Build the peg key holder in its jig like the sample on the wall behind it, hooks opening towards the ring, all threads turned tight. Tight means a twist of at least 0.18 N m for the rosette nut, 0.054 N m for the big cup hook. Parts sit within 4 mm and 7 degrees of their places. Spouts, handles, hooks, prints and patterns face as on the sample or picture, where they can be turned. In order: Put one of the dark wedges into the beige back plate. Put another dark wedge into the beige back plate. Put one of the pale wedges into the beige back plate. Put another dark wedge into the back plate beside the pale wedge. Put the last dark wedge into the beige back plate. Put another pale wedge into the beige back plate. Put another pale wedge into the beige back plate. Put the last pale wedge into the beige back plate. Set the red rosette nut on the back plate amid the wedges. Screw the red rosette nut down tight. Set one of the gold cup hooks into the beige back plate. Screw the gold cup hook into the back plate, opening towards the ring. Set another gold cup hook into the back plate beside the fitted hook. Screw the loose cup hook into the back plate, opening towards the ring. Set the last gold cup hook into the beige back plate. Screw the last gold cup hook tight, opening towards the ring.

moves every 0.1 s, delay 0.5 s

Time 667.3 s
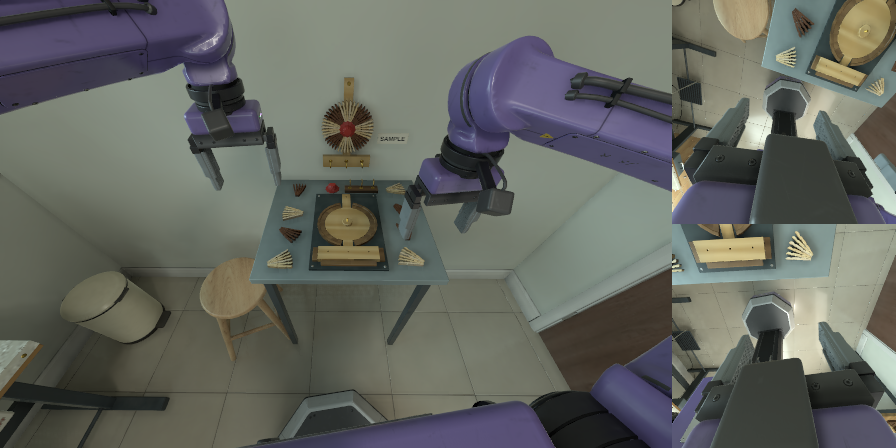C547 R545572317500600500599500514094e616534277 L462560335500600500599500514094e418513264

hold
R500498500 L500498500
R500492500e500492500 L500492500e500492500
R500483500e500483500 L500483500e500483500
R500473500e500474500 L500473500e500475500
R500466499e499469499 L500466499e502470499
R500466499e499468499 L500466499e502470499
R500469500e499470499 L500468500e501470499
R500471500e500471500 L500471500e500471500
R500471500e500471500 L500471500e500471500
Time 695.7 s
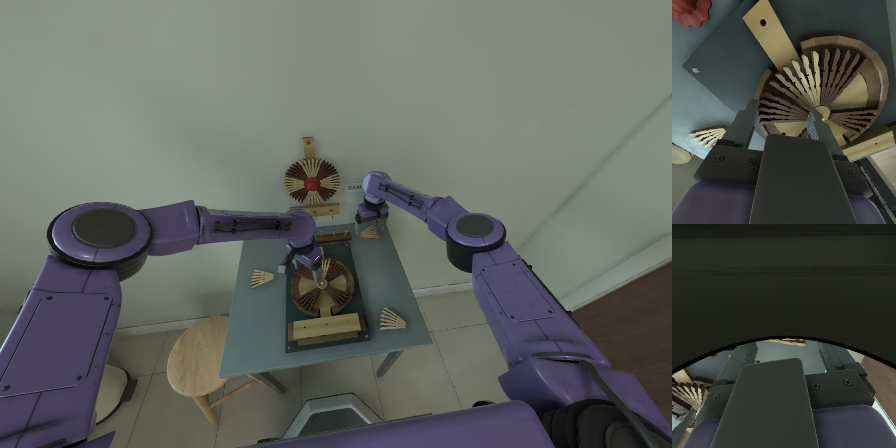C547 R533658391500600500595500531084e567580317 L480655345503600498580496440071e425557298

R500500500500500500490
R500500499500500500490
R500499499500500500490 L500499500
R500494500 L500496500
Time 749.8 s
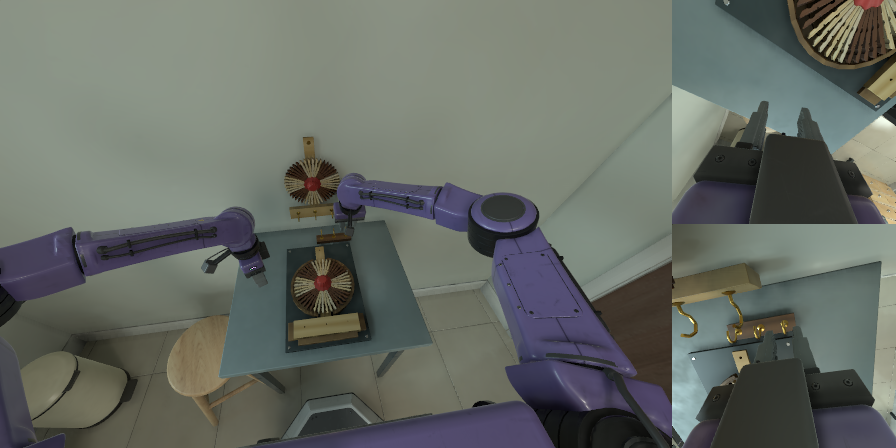C547 R511645386496597525599500514026e572568317 L445643334501600501556500417044e390558279

hold
L497500500500487500500
hold
hold
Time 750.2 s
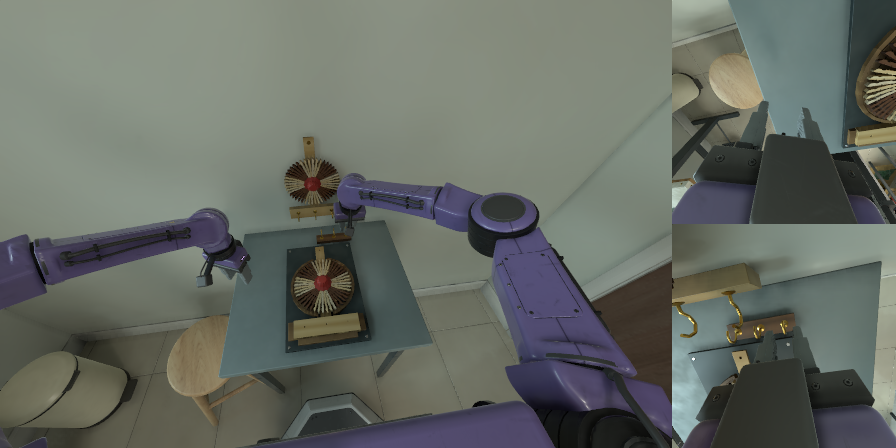C547 R511645386496597525599500514026e572568317 L432642333501600500598500482044e385555272

hold
R500503501
R500506502
R499512503
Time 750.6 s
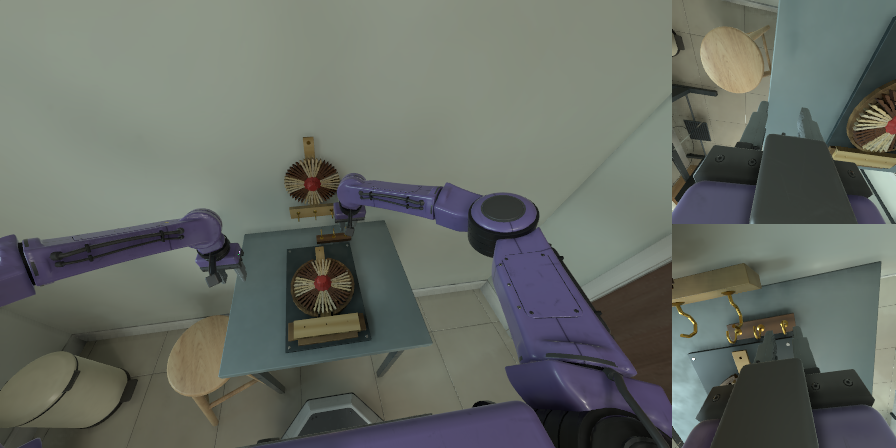C547 R511645386496597525599500514026e572568317 L429643333500600500599500514044e384553270

R499516504
R499519505
R499519505
R500517504
R500513503
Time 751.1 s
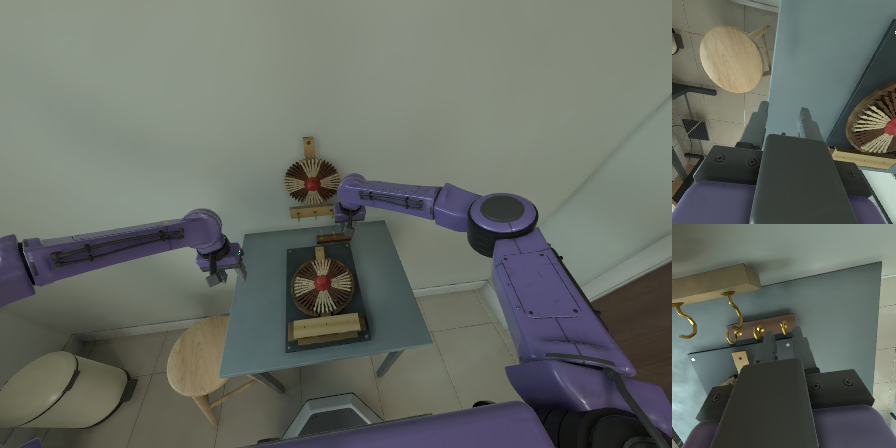C547 R511646386496597525599500514026e572568317 L429643333500600500599500514044e384553270

R500508502
R500504501500500500474
hold
hold
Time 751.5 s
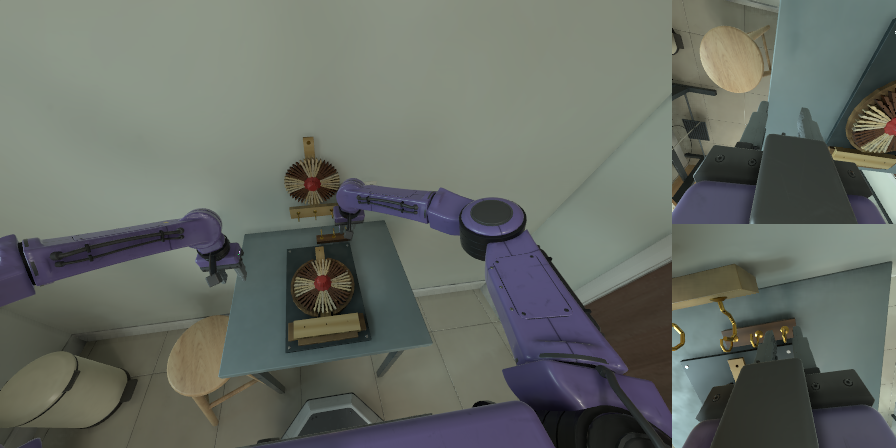C547 R511652387496597525599500514026e570571317 L429643333500600500599500514044e385553270

hold
hold
R500498500
R500494500
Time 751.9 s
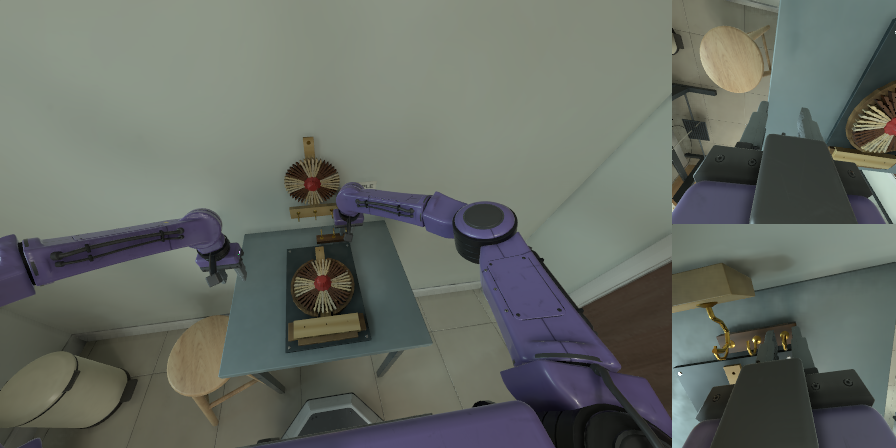C547 R511655388496597525599500514008e568573318 L429643333500600500599500514044e384553270

R500489500
R500484499 L501499500
R499480496 L505498503
R498477490e511486498 L511498508502500500482
R496477476e517482497 L521496517504500501500
R493479461e522478495 L531496525506500501500
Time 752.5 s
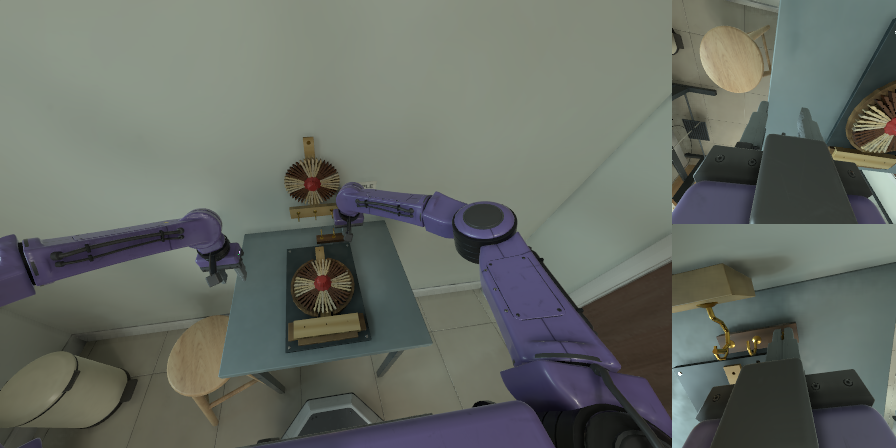C547 R511655388496597525599500514003e568573318 L429643333500600500599500514044e384553270

R490483444e523475494 L542495533507500501500
R487487430500499500500e523473492 L551495540508500501500
R485492418e518473492 L559496546510500501500
R483496410e512473492 L564498550511500501500
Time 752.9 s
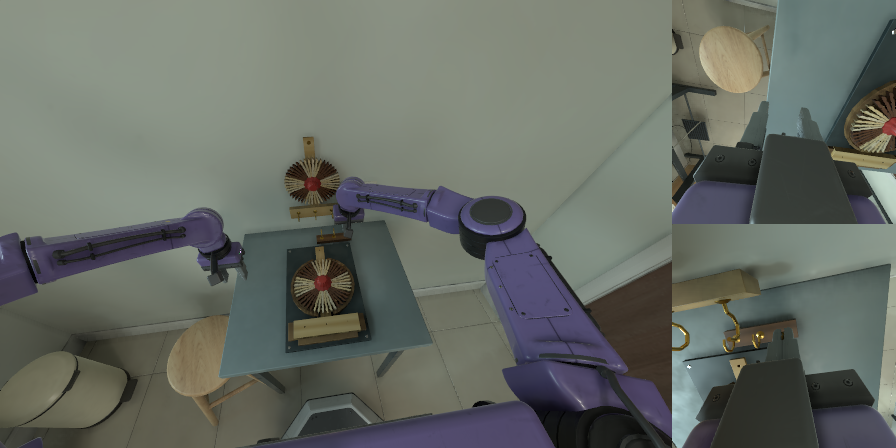C547 R511649387496597525599500514003e570569317 L430642334500600501599500514029e385553271

R483500404e504476494 L568499552512500501500
R483501402499499500500e495477495 L569499553513500501500
R483501404e488480497 L568499552513500501500
R484501409e481483499 L565499550512501501500
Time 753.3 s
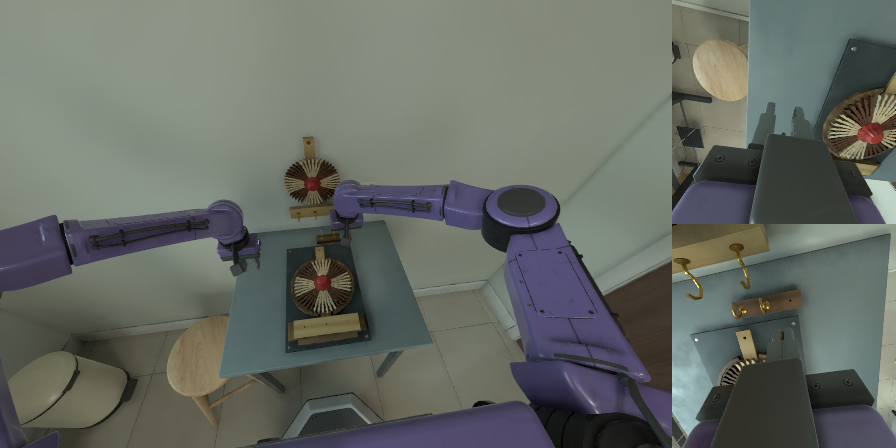C547 R508643372496596526599500514003e577562316 L441641343499600507599500514026e394551280

R485504418499499499500e474486501 L559501546511500501500
R487508429e471491502 L552504541510500501500
R490512445 L542509533509500501500
R493514460 L532513525
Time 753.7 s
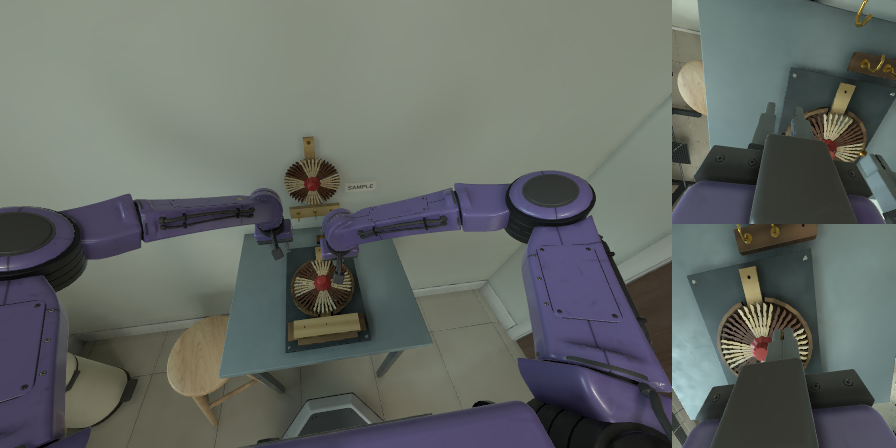C547 R502642344496596526599500515003e579554313 L461640359497598519599500514026e411553292

R496513476 L520513516505500500500
R498511488 L510511509
L503507504
hold
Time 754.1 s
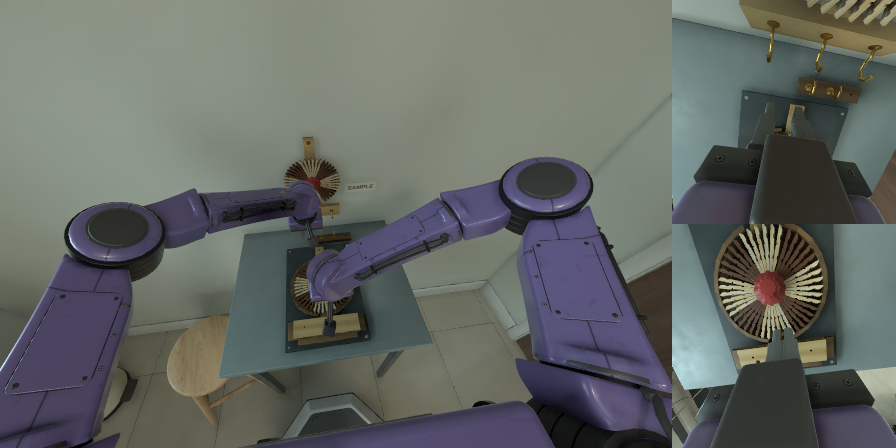C547 R497643317496596526599500516003e572549313 L480641374495595530599500514026e431559299

hold
hold
L500500500
hold
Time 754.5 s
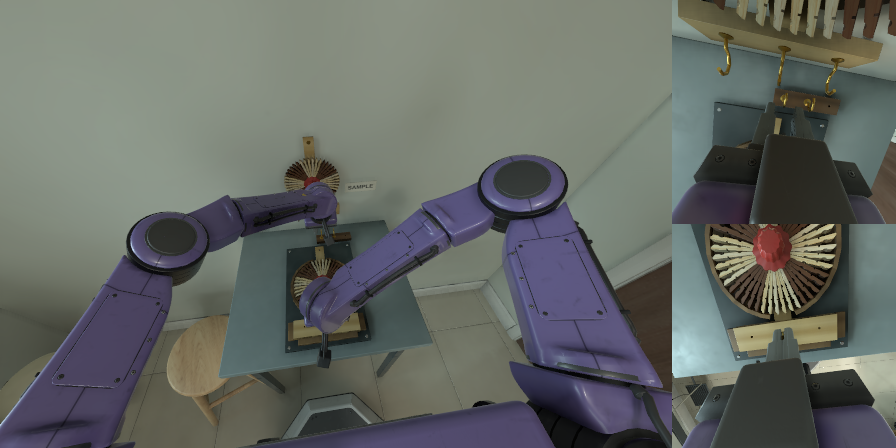C547 R496647307496597526599500517003e566549314 L489644381495594535599500514026e441564301

hold
R500501500
R500503500
R500504500
R500505500
R500505500
R500505500
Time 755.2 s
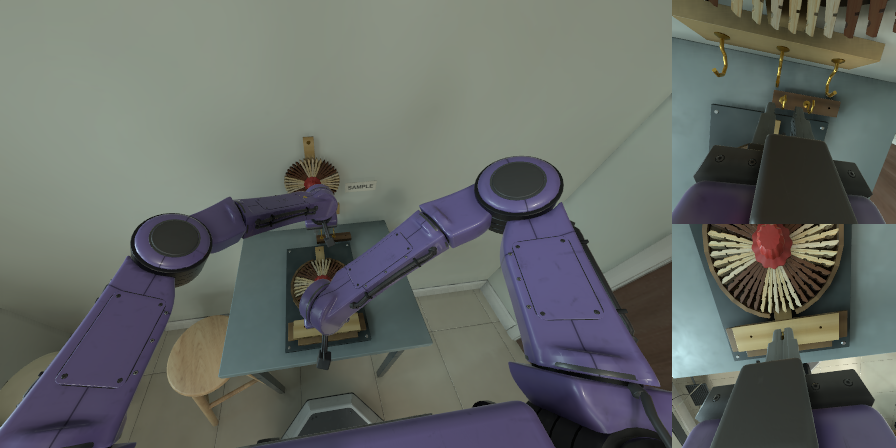C547 R496648307496597526599500516003e566549314 L489645381495593536599500514026e441565301

R500505500
R500505499
hold
R500502500500501500500
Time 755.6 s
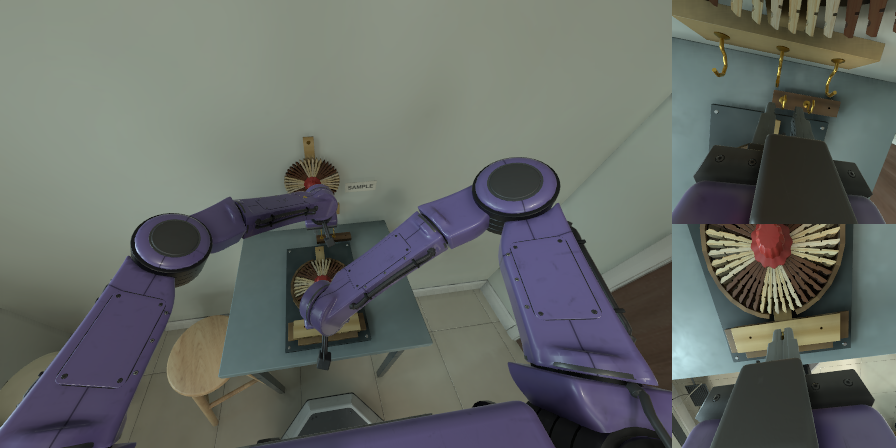C547 R496649307496597526599500516003e565550314 L489645381495593536599500514026e441565301

R500502500500508500500e497502501
R500502500500516500500
R501502500500527500500
R501502500500534500500e480494498
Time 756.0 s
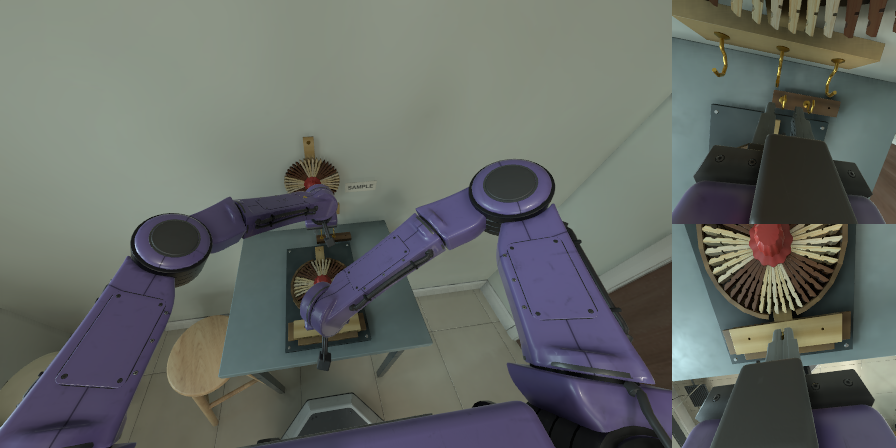C547 R496650307496597526599500516003e565551315 L489645381495593536599500514026e441565301

R501502500500535500500
R501502499500531500500
R500502499500522500500
hold
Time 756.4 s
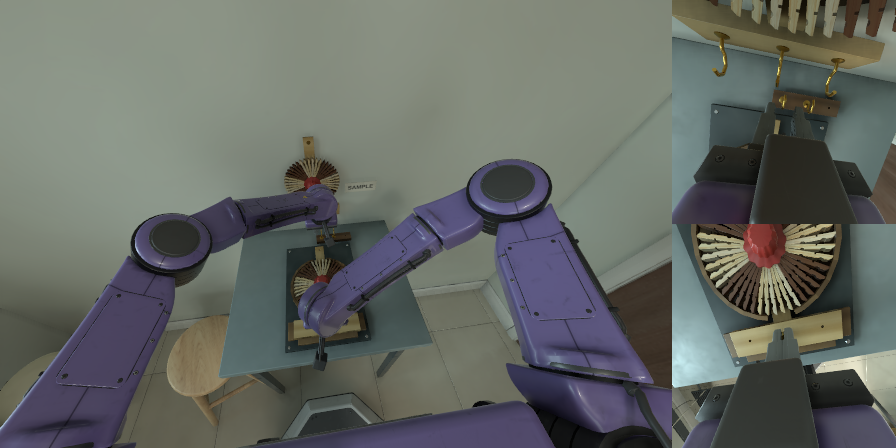C547 R496650307498597526600500507003e564551315 L489645381495593536599500514026e441565301

hold
hold
hold
hold
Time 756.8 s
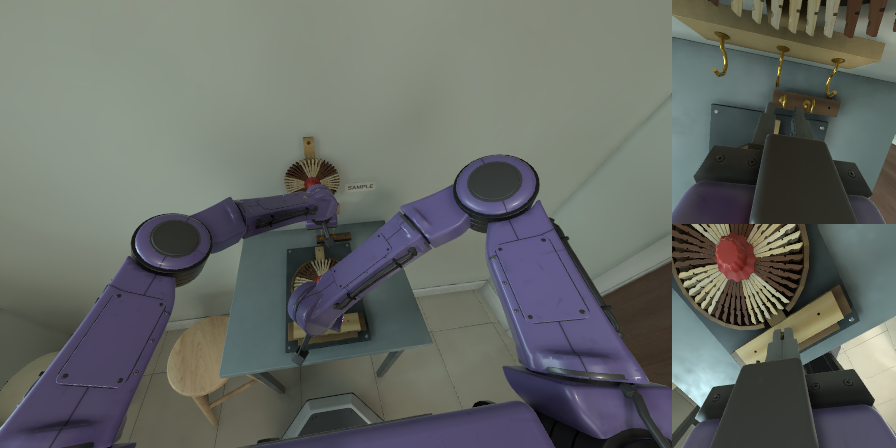C547 R496650307508597525596500472003e558549314 L489646381495593536599500514026e441565301

hold
R500502500500500500535
hold
hold
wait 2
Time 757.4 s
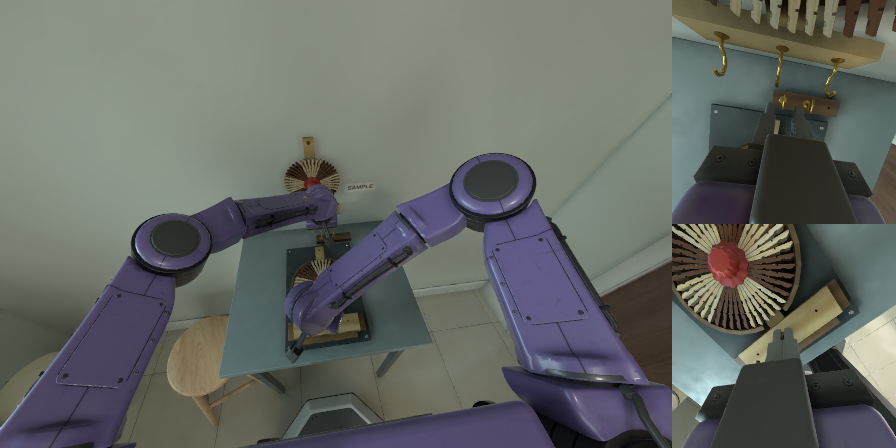C547 R496650307509597524594500465003e556548313 L489646381495593536599500514026e441565301

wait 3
R501498499496500502500 L500501500
R503497497489500505500e528511505 L500504502
R505496496483500507500 L500509503
R506496496480500508500 L500514506
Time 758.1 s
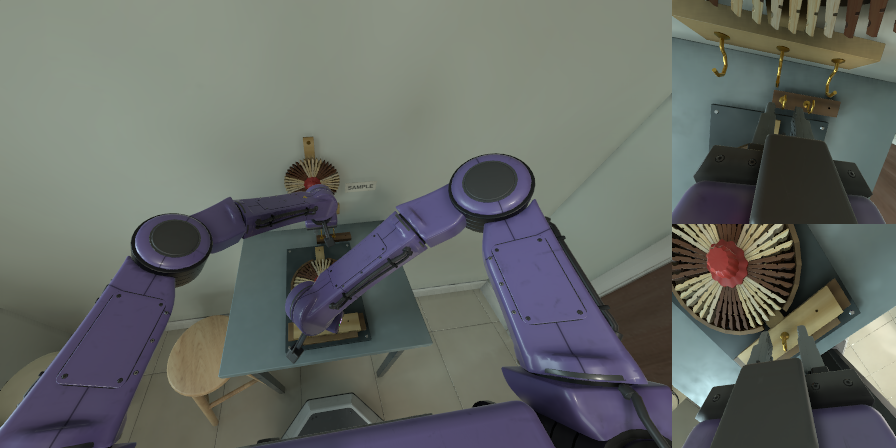C547 R496651307509597524594500465038e556548313 L489646381495593536599500514026e441565301

R508497501483499507500 L500518506
R511498510489498504500 L498520507
R515499514494497502500e529509498 L498518506
R519500512498497500500e526506497 L499515505
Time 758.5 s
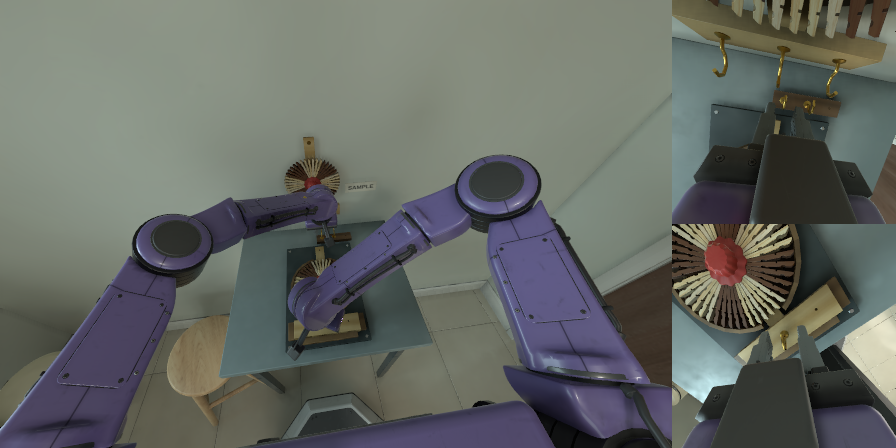C547 R497650306507598518594500465038e559549314 L489646381495593536599500514026e442565301

R519500503499497500500 L500510504
R516500491500496500500
R510500481500496500500 L500502501500500500474
R502500474500496500500
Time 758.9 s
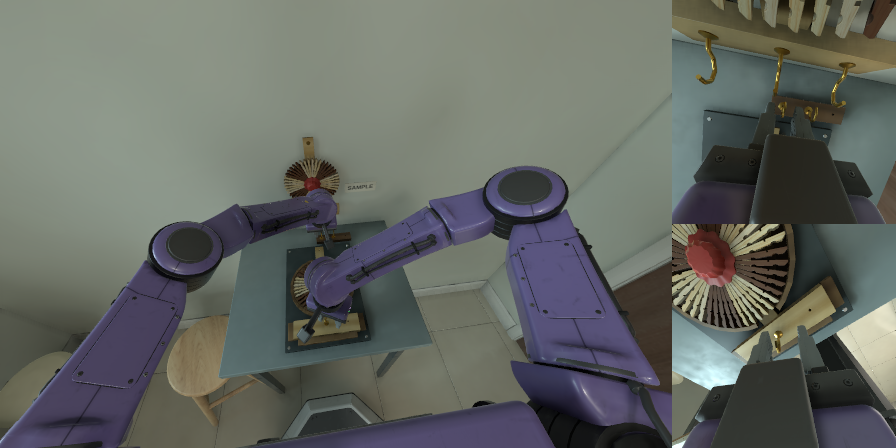C547 R499650307500600501594500466038e571554315 L489652383495593536599500514026e444570301

R494501473500496500500 L500498499
R487501476500496500500e483501504 L500496500
R483500486500496500500 L500491500
R481500496500496500500 L500487500
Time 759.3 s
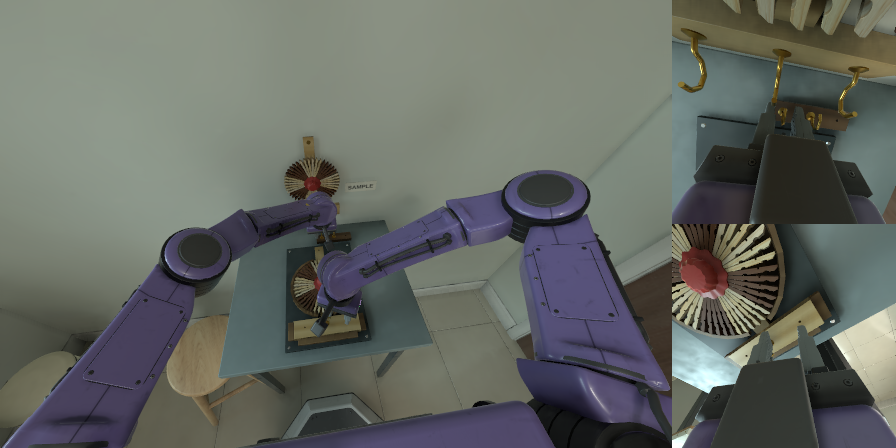C547 R505649308500600500595500470038e578555314 L488655384495593536599500514026e446573301

R484500508500496500500 L499482498
R488500519500496500500 L497478496e487486500
R496500526500496500500 L492477490e479479499
R504500529500497500500 L487478481e471472498
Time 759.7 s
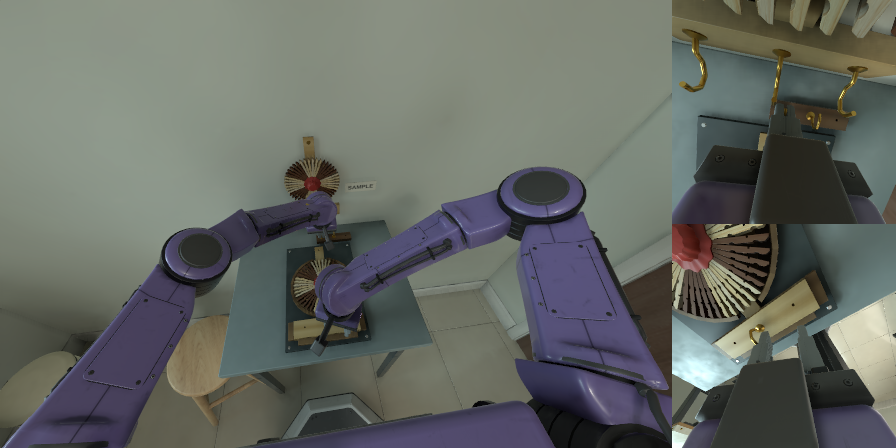C547 R503650300500600500597500474038e576554314 L489654385495593536599500514003e446573301

R512501526500497500500 L481481470e463464495
R517501518500496500500 L475485459e456460490
R519501506500496500500 L469489449e452461486
R517500493500496500500 L464494442499499500500e452463482
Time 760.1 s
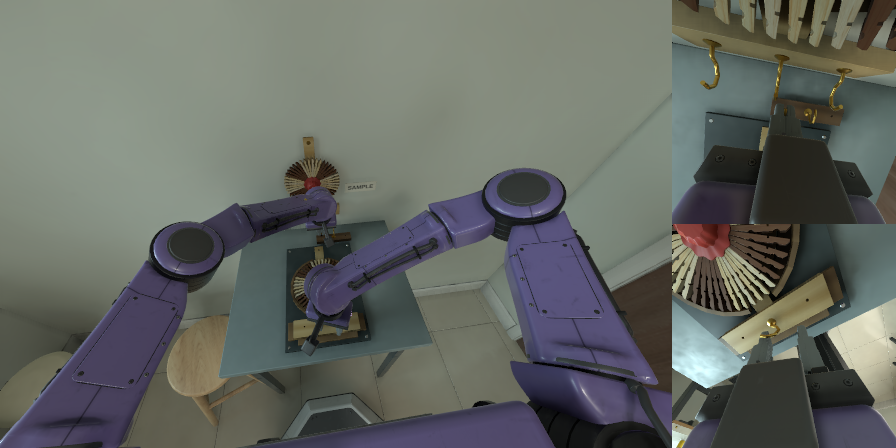C547 R498650302500600500598500478038e571555315 L488649384495593536599500514003e444570301

R513500483500496500500 L461498436e451465477
R506500475500496500500 L458500432e451468473
R498500473 L457501430e452472470
R490500474500496500500 L457501430499499500500e452476467
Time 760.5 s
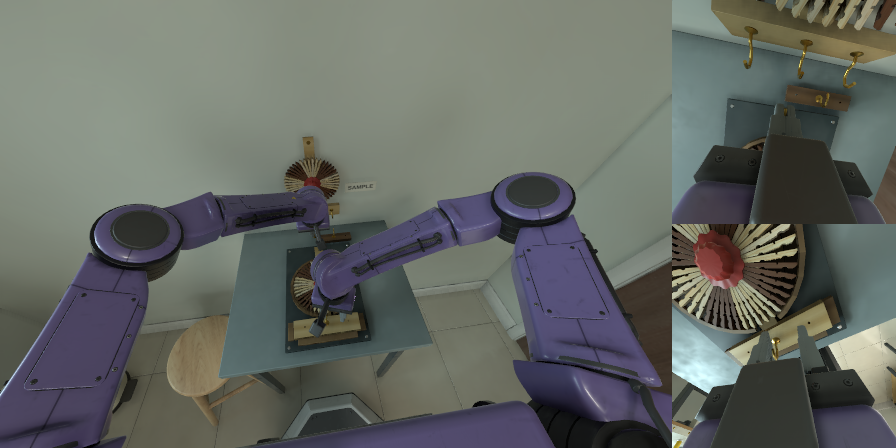C547 R502650310500600500598500482039e575556315 L482643375495593536599500514003e434560299

R485500483500496500500 L458501432e456481466
R482501493500496500500 L460501436e458486465
R483501506500496500500 L465501442499499500500e462490466
R486500517500496500500 L469502449e467494469
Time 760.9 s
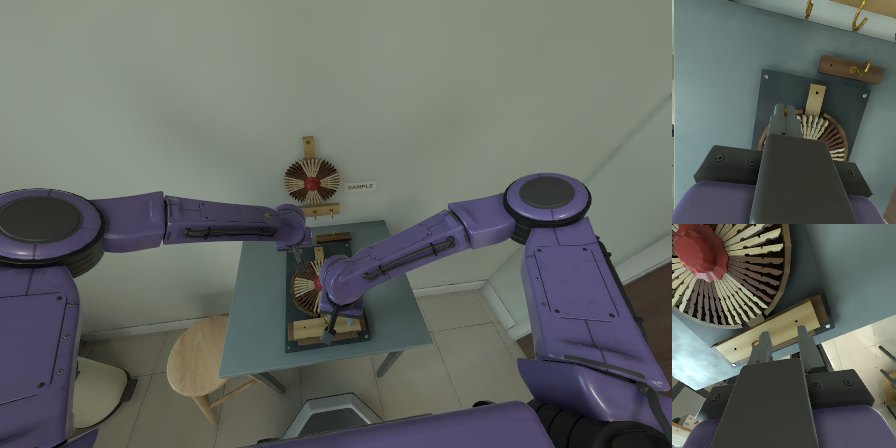C547 R505650305499600500599500486038e579556314 L470642355495593536599500515003e418548293

R493500525500496500500 L475502459e473497474
R500500530500496500500 L481502469499499501500e480499480
R508501528500497500500 L488501481
R514501521500497500500 L494501490
